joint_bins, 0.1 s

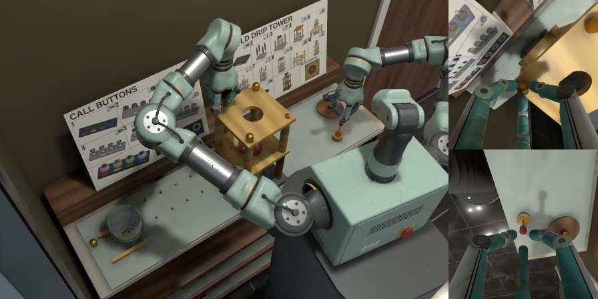R joints 103 50 -111 118 -115 91 -109, 434 -247 138, -1 0 -100, 84 -54 0, 25, tips 0 -21 146, 18 10 147, -18 10 146. L joints 114 40 -86 101 -121 136 -79, 460 207 361, 1 5 -100, -5 -100 -5, 24, tips 0 20 145, 17 -10 146, -17 -11 146. Torso joints 331. Base. Camera -392 571 1345, 56 -25 -79, -41 -91 0

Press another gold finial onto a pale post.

128 128 128 128 128 128 128 45 128 128 128 128 128 128 128 128 128 138 132 121 124 130 132 113 59 128 129 128 128 128 128 128 128 128 128 128 128 128
